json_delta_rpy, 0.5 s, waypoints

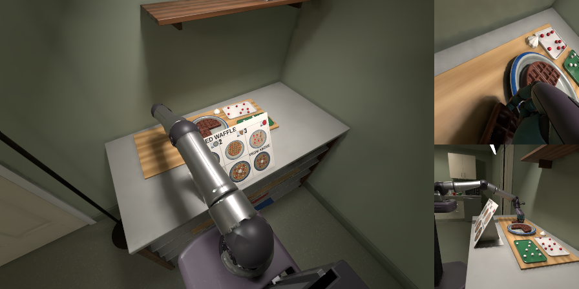R 774 -60 40, -2 8 -100, 24 -97 -9, 38, tips 15 11 124, 15 82 125, 6 44 68, -10 40 61, -21 40 55. Base. Camera 12 116 806, 56 -32 -76, -49 -87 0

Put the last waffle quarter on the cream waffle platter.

{"arm": {"position": {"x": 0.0, "y": 0.6, "z": 40.6}, "rotation": {"roll": -0.2, "pitch": -0.1, "yaw": 0.0}, "grip": 0.23, "thumb": {"thumb_x": 0.9, "thumb_y": 8.1, "thumb_z": -0.1}, "index": {"index_x": 0.6, "index_y": -7.2, "index_z": -0.5}, "middle": {"middle_x": 0.0, "middle_y": 0.0, "middle_z": -3.9}, "ring": {"ring_x": 0.0, "ring_y": 1.0, "ring_z": -3.6}, "little": {"little_x": -0.1, "little_y": 1.1, "little_z": -2.5}}, "base": {"forward": 0.1, "left": 0.2, "turn_left": 0.0}}
